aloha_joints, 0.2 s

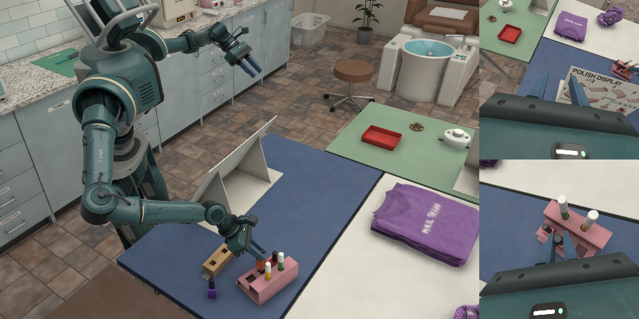R joints 24 68 -47 96 -139 37 39, 520 -424 901, 65 -2 -76, -2 -100 0, 15. L joints 51 66 -33 132 -116 69 32, 474 216 1195, 72 -34 -61, -43 -90 0, 40. Torso joints 496. Base. Camera 535 -1245 1841, -7 81 -59, 100 8 -2
[0.881, 1.157, -0.583, 2.300, -2.021, 1.209, 0.552, 0.36, 0.418, 1.186, -0.817, 1.667, -2.428, 0.643, 0.689, 0.14, 0.496, 0.000, 0.000, 0.000]

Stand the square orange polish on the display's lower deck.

[0.881, 1.157, -0.583, 2.300, -2.021, 1.209, 0.552, 0.36, 0.420, 1.177, -0.815, 1.658, -2.433, 0.648, 0.693, 0.00, 0.496, 0.000, 0.000, 0.000]
